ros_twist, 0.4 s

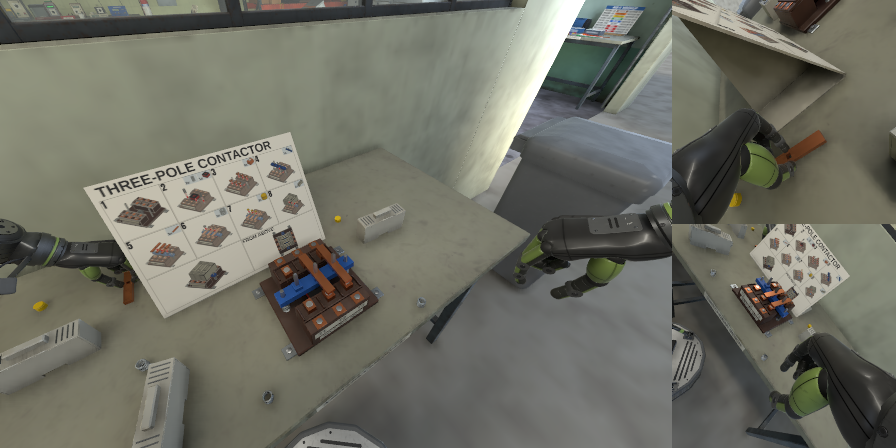R 335 -275 213, 0 0 -100, 43 90 0, 18, tips 15 24 124, 15 70 125, 6 44 74, -10 40 66, -21 39 60. L 394 544 15, 2 -1 -100, -58 81 -2, 4, tips 15 -33 124, 16 -60 125, 6 -44 68, -10 -40 60, -21 -40 54. Base. Camera 102 8 535, 72 7 -69, 9 -100 0

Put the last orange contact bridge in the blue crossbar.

right_twist: {linear: {x: 0.003, y: 0.002, z: -0.001}, angular: {x: 0.00, y: 0.00, z: 0.00}}
right_gripper: {position: 0.018}
right_thumb: {thumb_x: 0.000, thumb_y: 0.000, thumb_z: 0.000}
right_index: {index_x: 0.000, index_y: 0.000, index_z: 0.000}
right_middle: {middle_x: 0.000, middle_y: 0.000, middle_z: 0.000}
right_ring: {ring_x: 0.000, ring_y: 0.000, ring_z: 0.000}
right_little: {little_x: 0.000, little_y: 0.000, little_z: 0.000}
left_twist: {linear: {x: -0.067, y: -0.041, z: 0.093}, angular: {x: 0.00, y: 0.00, z: 0.00}}
left_gripper: {position: 0.000}
left_thumb: {thumb_x: 0.000, thumb_y: 0.000, thumb_z: 0.000}
left_index: {index_x: 0.000, index_y: 0.000, index_z: 0.000}
left_middle: {middle_x: 0.000, middle_y: 0.000, middle_z: -0.008}
left_ring: {ring_x: 0.000, ring_y: -0.003, ring_z: -0.005}
left_little: {little_x: -0.001, little_y: -0.004, little_z: -0.008}
cmd_vel: {linear: {x: 0.000, y: 0.000}, angular: {z: 0.000}}
